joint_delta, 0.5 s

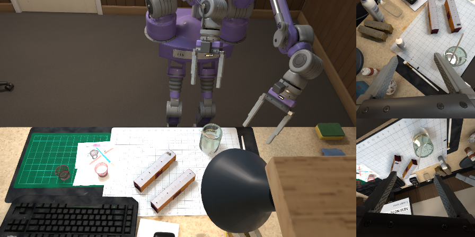R joints -26 -3 109 -26 53 65, 463 -24 256, 60 -6 -80, 41 88 25, 80. L joints 5 29 101 34 63 116, 648 125 227, 40 -45 -80, -74 -67 0, 78. Torso joints 291. Camera 1139 -176 916, -62 6 -78, 4 100 5

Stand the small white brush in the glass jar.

done
